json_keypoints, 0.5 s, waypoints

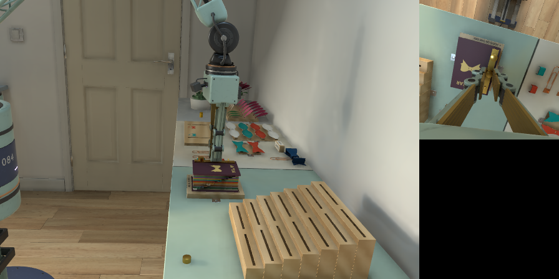R 776 -34 101, 0 0 -100, -15 99 0, 16. Base. Camera 701 -1068 466, 5 95 -30, 100 -3 6
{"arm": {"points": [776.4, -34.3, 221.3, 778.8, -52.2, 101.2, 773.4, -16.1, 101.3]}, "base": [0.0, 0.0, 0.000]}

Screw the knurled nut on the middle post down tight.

{"arm": {"points": [776.5, -34.1, 220.3, 782.8, -58.8, 100.2, 769.4, -9.1, 100.4]}, "base": [0.1, 0.1, 0.000]}
